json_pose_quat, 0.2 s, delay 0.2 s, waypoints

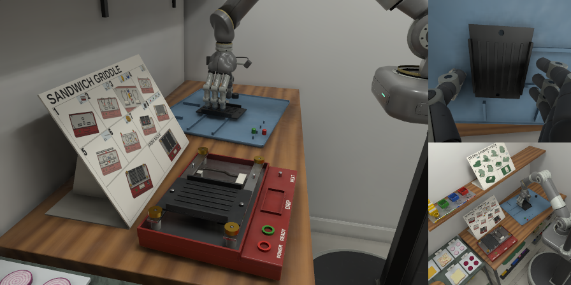R 640 -199 927, 0 0 -100, 15 99 0, 119, tips 0 -73 176, 30 70 178, 0 70 178, -30 70 178. Base. Camera 403 980 1301, 20 -89 -42, -97 -23 3
{"arm": {"position": [0.640, -0.199, 0.927], "rotation": [0.002, -0.077, -0.997, -0.001], "gripper": 0.119, "thumb": [0.000, -0.073, 0.176], "index": [0.030, 0.070, 0.178], "middle": [0.000, 0.070, 0.178], "ring": [-0.030, 0.070, 0.178]}, "base": [0.000, 0.000, 0.000]}

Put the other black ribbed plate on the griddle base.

{"arm": {"position": [0.640, -0.199, 0.901], "gripper": 0.120, "index": [0.030, 0.071, 0.178]}, "base": [0.000, 0.000, 0.001]}
